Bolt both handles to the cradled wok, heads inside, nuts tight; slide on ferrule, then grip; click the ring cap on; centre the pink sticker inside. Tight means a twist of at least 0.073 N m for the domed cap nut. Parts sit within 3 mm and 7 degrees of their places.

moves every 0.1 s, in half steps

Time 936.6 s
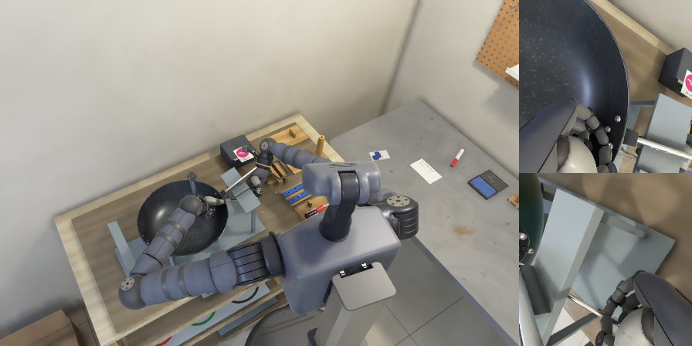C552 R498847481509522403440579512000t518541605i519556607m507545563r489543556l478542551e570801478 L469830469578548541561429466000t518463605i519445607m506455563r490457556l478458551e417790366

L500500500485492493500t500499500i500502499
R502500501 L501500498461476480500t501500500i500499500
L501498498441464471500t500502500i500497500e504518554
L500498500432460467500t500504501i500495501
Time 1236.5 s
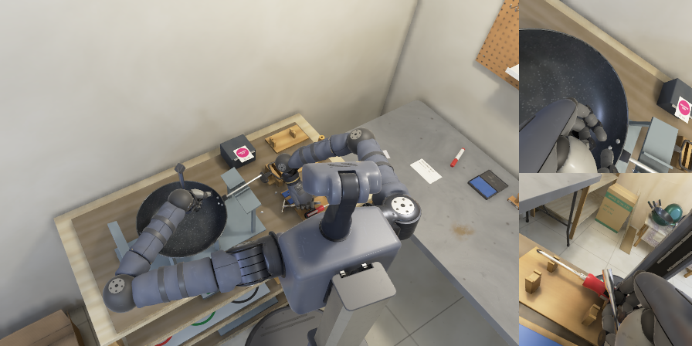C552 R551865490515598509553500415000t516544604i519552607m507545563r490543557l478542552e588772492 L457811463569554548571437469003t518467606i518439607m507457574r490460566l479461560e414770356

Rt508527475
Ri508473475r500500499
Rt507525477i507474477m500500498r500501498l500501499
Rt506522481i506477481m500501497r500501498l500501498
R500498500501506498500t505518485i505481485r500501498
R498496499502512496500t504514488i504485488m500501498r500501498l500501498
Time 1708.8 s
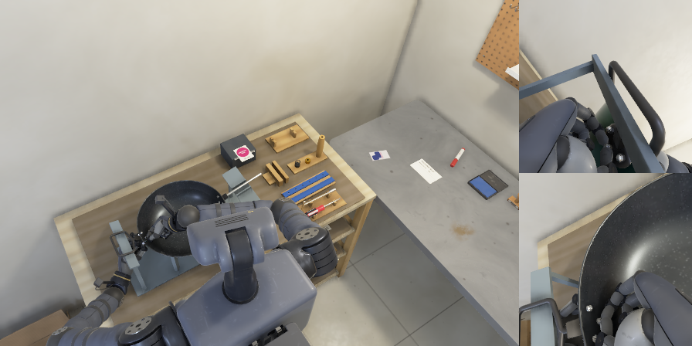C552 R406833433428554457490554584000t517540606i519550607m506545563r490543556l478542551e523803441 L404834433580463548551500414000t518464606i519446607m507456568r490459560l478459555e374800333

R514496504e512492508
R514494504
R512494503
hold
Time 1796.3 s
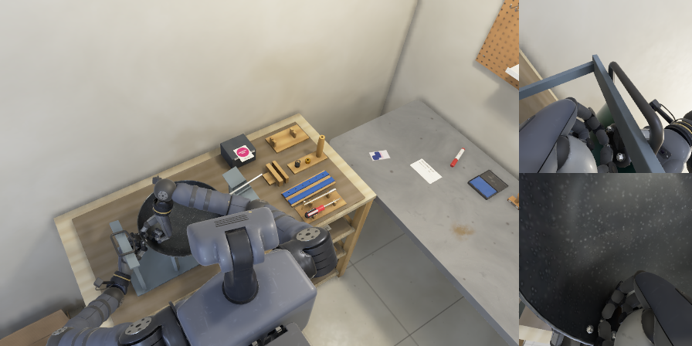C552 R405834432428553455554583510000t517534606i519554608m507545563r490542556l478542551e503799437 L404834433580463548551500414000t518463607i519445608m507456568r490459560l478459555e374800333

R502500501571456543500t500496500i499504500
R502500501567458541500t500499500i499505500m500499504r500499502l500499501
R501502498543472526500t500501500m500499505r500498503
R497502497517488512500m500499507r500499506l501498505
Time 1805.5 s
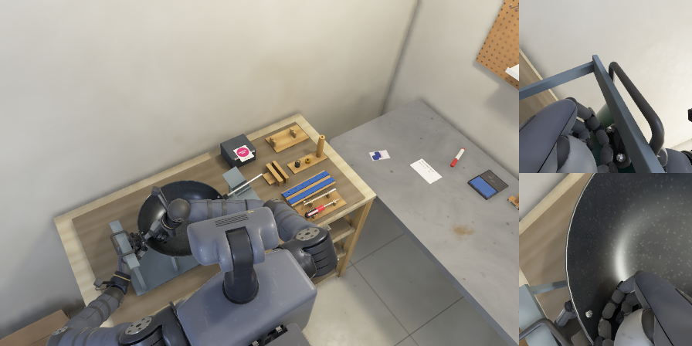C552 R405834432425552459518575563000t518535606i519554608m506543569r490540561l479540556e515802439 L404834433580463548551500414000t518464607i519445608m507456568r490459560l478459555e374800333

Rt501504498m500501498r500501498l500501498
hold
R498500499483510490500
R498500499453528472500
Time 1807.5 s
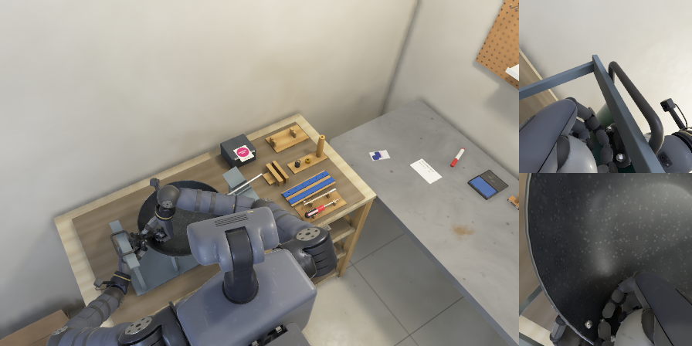C552 R405834432427553457541584535002t517533606i519555607m507545564r490543557l478542552e506799438 L404834433580463548551500414000t518463607i519445608m507456568r490459560l478459555e374800333

R502500501569458542500t500497500
R498500499547472528500t500501500i499504500m500499504r500499502l500499502
R496502498520486514500m500499505r500500503l500500502
R496502498506496505500i500503500m500499505r500498505l501498504
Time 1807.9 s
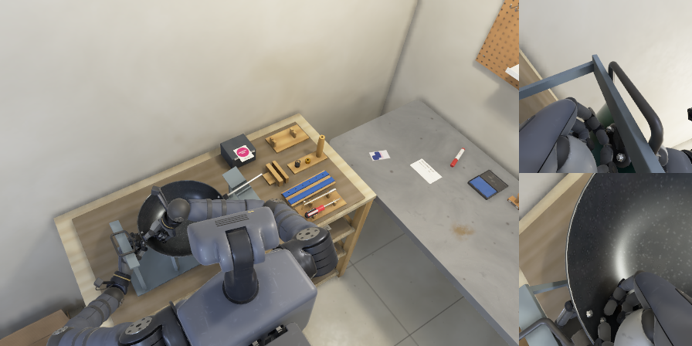C552 R405834432426552458517575563003t517533606i518560607m507544568r490542559l478541554e515802439 L404834433580463548551500414000t518463607i519445608m507456568r490459560l478459555e374800333

Rm500500502r500498503
Rm500500502r500499502
Rr500500501l500500501
Rt500499501
hold
hold
Rt500499501
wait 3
Rt500499502
hold
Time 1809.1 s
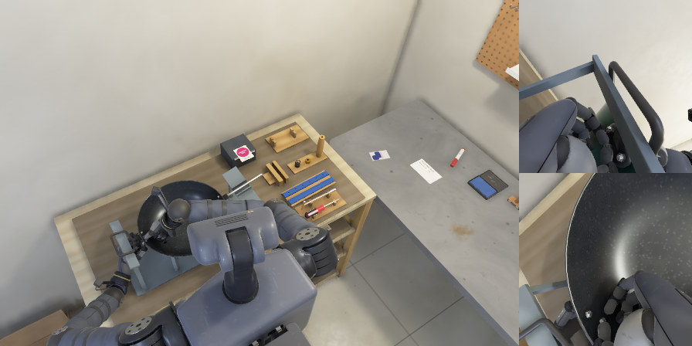C552 R405834432425552459518575564004t517533606i519560607m507544570r490541563l478540557e515802439 L404834433580463548551500414000t518463607i519445608m507456568r490459560l478459555e374800333

hold
Rt500499501
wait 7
Rt500504500i500496501m500500504r500499503l501499503
hold
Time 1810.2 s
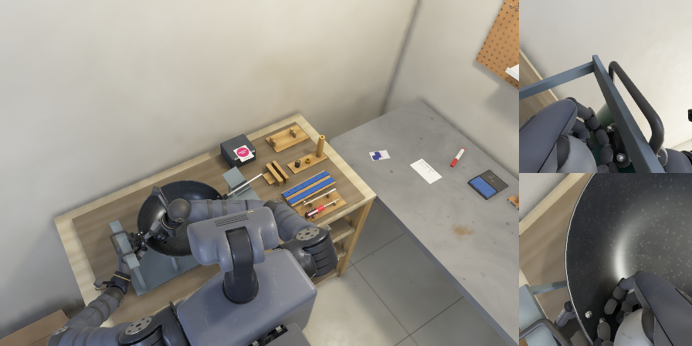C552 R405834432425552459518575564003t518534607i518560607m507544571r490541563l479539557e515802439 L404834433580463548551500414000t518463607i519445608m507456568r490459560l478459555e374800333

Rt500504500i500496501
Rt500498500i501495500
Ri501495500
Rt500499499i500499499
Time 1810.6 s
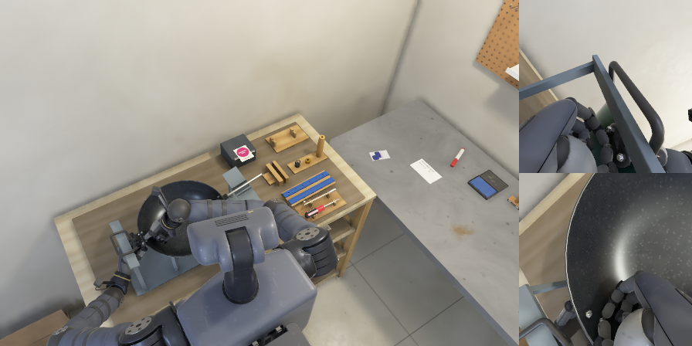C552 R405834432425552459518575564000t518535606i519554608m507544574r490540566l479538560e515802439 L404834433580463548551500414000t518463607i519445608m507456568r490459560l478459555e374800333

Rt500503499i500499499m500500499l500501499
R498500499495502498500t500505498i500497498m500500497r500500497l500500498
R500500500469518482500t501506498i501496497l501500497e473490501
R501500498441536465500m500500497r500500497l501500497
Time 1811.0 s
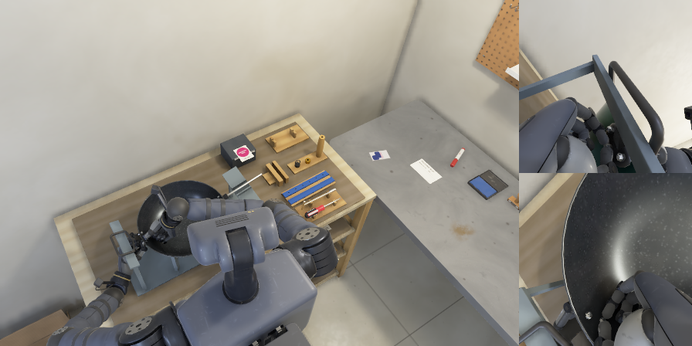C552 R405834432426552458525580555000t517535606i519554608m507544571r490540563l479539558e513801439 L404834433580463548551500414000t518463607i519445608m507456568r490459560l478459555e374800333

R499500497428544456500t501507497i501494497m500500497r500500497
R496498498426546456500i500496499m500500497r500500497l500500497
R498500499427546454500i500497500m500500497r500500497
R500500500429542457500m500500497r500500497l500501498
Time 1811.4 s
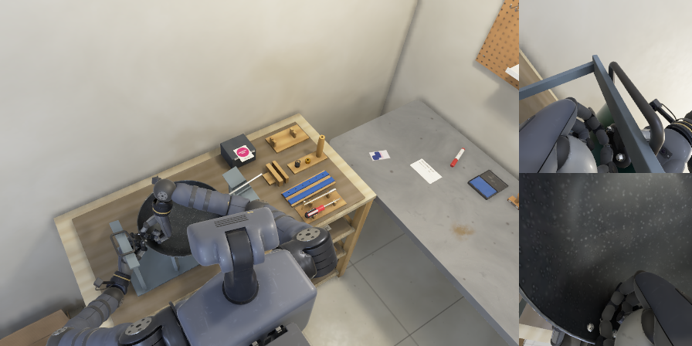C552 R405833431428552454561579495000t516536606i520549605m507544568r491540560l479539554e500798435 L404834433580463548551500414000t518463607i519445608m507456568r490459560l478459555e374800333

R500502500455526473500t502507497i500498500m500500497l500501498
R501502498483510490500i500498500m500500497r500501498
R501502498m500500497l500501498
hold
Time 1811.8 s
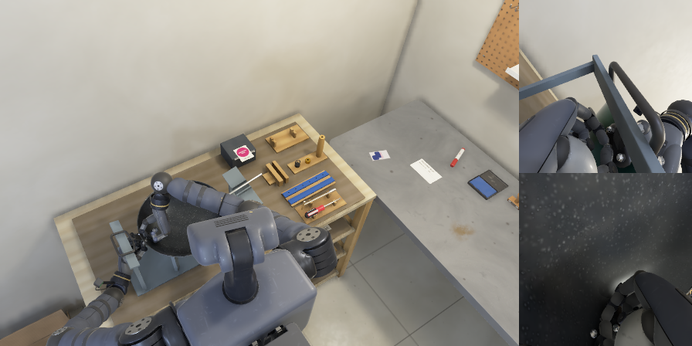C552 R405833431429551452568568472000t517537606i520549605m507544564r491541557l479540552e495796434 L404834433580463548551500414000t518464607i519445608m507456568r490459560l478459555e374800333

R500504500505498502500t502508497m500501499r499501499
R502504501528484515500t502505498i500501501m500500502r499500501l500500501e523504513
R504504502552468530500t501500499i499507502m500499504r500499504l501499505
R504504502568458539500t501497500i498511502m499499509r500499508l500499505
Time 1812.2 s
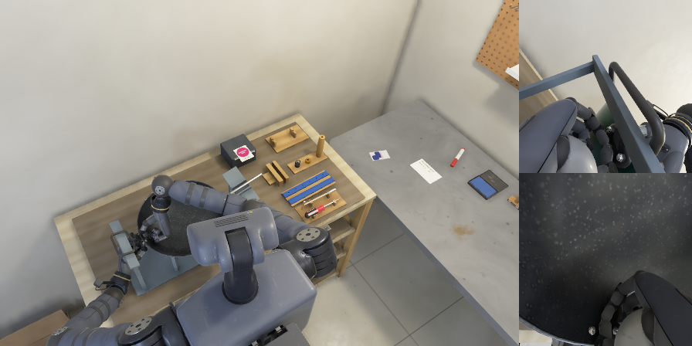C552 R405833431428552454561579494000t517537606i520550606m507544565r490540558l479540553e500797436 L404834433580463548551500414000t518464607i519445608m507456568r490459560l478459555e374800333

R504504502572454544500t500496500i498511502m499500505r500500507
R503502503574454544500t500497500i498508501m500500503r500501504
R501500503569458542500i500502500m500500502r500500502l500500502e563512515
R501502498546470529500r500500501
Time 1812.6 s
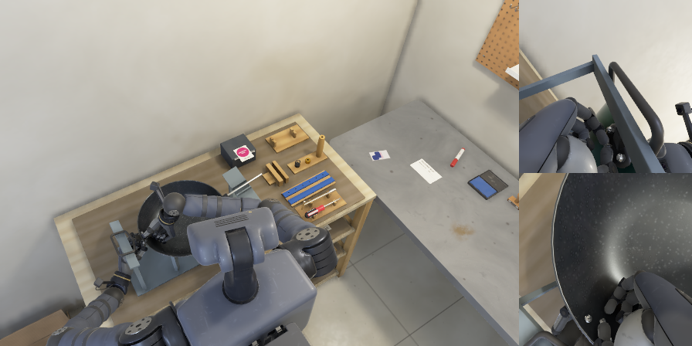C552 R405834432426553458526580554004t517533606i518562608m506543571r490540565l478540557e513801439 L404834433580463548551500414000t518464607i519445608m507456568r490459560l478459555e374800333

R497502497522486514500i500499500m500500502
Rm500500502l500500501
Rt500500501m500500502
Rl501500501
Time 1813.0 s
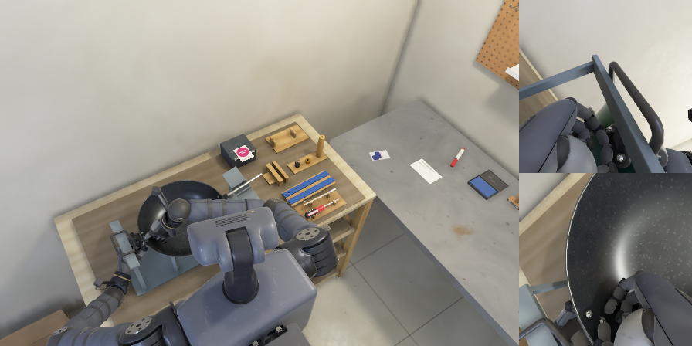C552 R405834432425552459517575564004t517533606i518561607m506543574r490540566l478540558e516802440 L404834433580463548551500414000t518464607i519445608m507456568r490459560l478459555e374800333

Rt500501501
hold
Ri500499501
hold
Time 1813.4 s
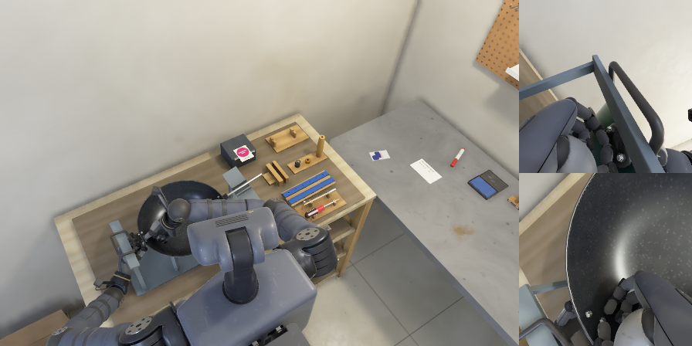C552 R405834432425552459517575563003t517534607i518561608m506543574r490540566l479540559e516802440 L404834433580463548551500414000t518464607i519445608m507456568r490459560l478459555e374800333

Rl500499501
Rt500499500
hold
hold
Ri500501500
hold
hold
hold
hold
Ri499501501
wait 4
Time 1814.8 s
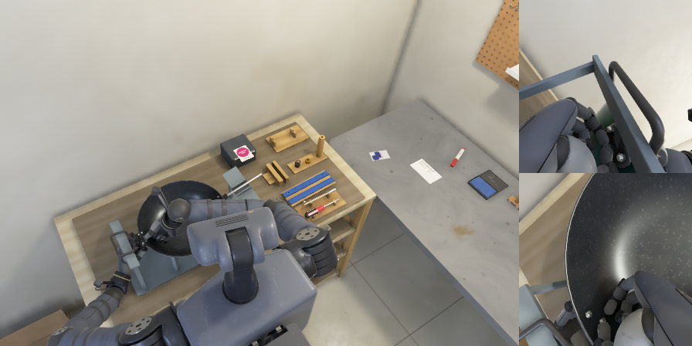C552 R405834432425552459518575563003t517533606i518560608m506543574r490540566l479539560e515802440 L404834433580463548551500414000t518464607i519445608m507456568r490459560l478459555e374800333

Rt500505500i500496500
hold
Ri501495500
Rt500498500i501495500
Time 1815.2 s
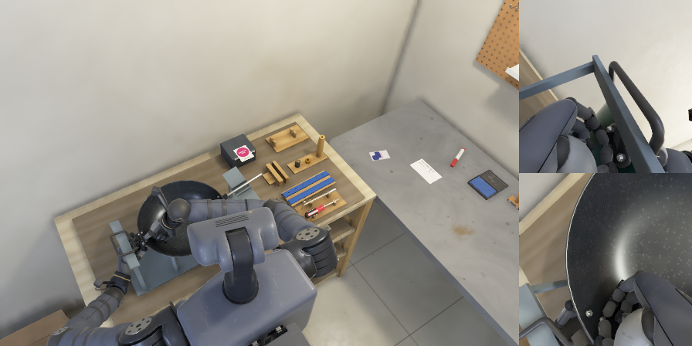C552 R405833432425552459517575563000t517537606i519556608m506543574r490540566l479539560e515802440 L404834433580463548551500414000t518464607i519445608m507456568r490459560l478459555e374800333

Ri501495500
Rt500499499i500499499
Rt500503498i500499498m500500499r500500499l500501499
R498500499495502498500t501506497i501497497m500500497r500500497l501500497
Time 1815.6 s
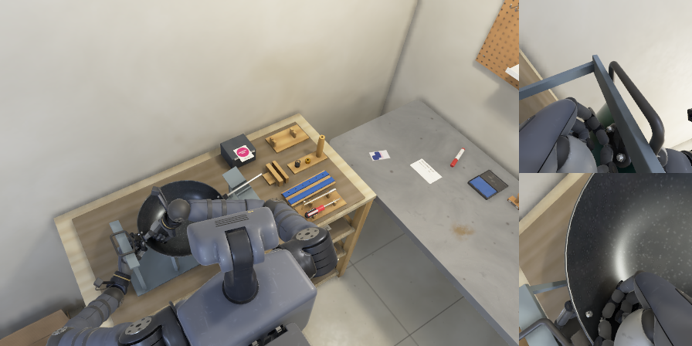C552 R405834432425552458518576563000t517535605i519555607m506543574r490540565l479539559e515802439 L404834433580463548551500414000t518464607i519445608m507456568r490459560l478459555e374800333

R500500500469518482500l501500497
R500500500441536465500t501506498i501495498m500500497r500500497l501500497
R498500499429546457500m500500497r500500497l501500497
R498498499426546456500m500500497r500500497e437480485
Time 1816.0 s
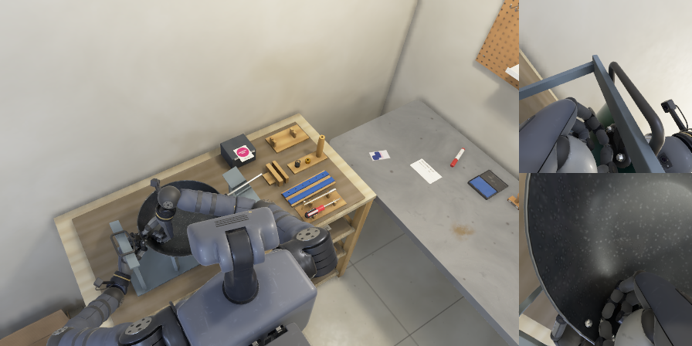C552 R405834432427552456549585519000t516535606i520553607m506543570r490540561l479539555e507800437 L404834433580463548551500414000t518464607i519445608m507456568r490459560l478459555e374800333

R498498499424546455500t502507497m500500497r500500497l500500498
R498498499429542457500
R499500497455526473500m500500497r500501497l500501498
hold
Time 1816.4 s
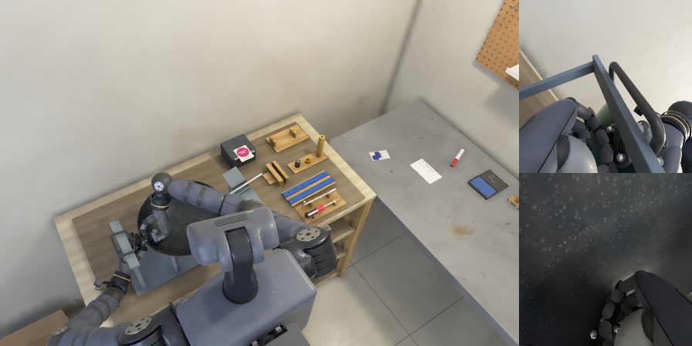C552 R405833431428551452567569472000t517535606i520553607m506543566r491540558l479540553e496796434 L404834433580463548551500414000t518464607i519445608m507456568r490459560l478459555e374800333

Rm500500497l500501498
hold
R498502499504498502500t502505498i500497499r500501499
R500502500527484514500t501502499i500499499m500500501r500501500
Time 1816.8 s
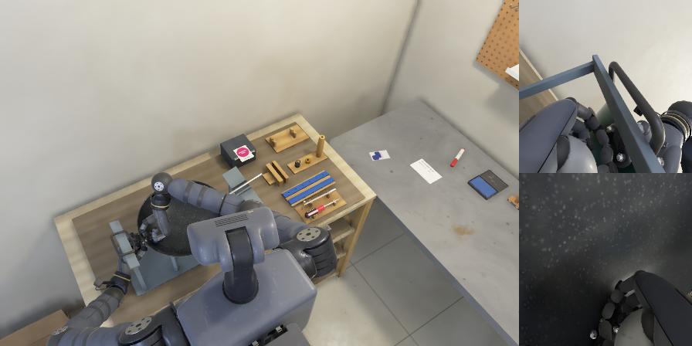C552 R405833431429551453567570476000t517535606i520554607m506543564r491541557l479540552e496796434 L404834433580463548551500414000t518463607i519445608m507456568r490459560l478459555e374800333

R502502501552468530500t500499500i500501500r500500501l500500501
R503502503568460539500t500498500i500502500r500499501e556516521
R503502503572456544500t500496500i500504500
R504500502574454544500i500503500
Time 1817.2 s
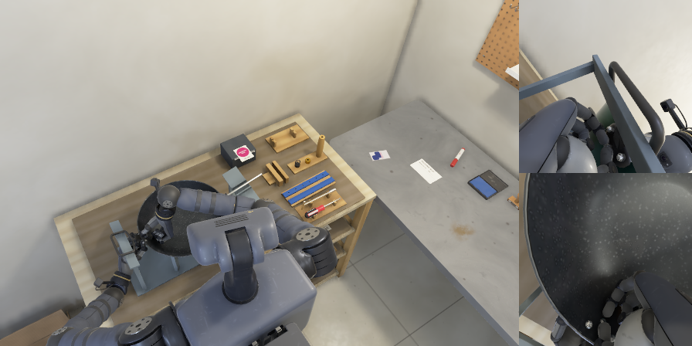C552 R405834432427553457541585534002t517532606i520556607m506543565r491541558l478540552e507800438 L404834433580463548551500414000t518464607i519445608m507456568r490459560l478459555e374800333

R502500501569456542500t500499500i499504500m500500503r500500502l500500502
R498502499547470528500t500501500i499503501m500500506r500500504l500500503
R496502498520486514500m500500506l500499503e517500506
R496502498506496505500m500500505l500500502
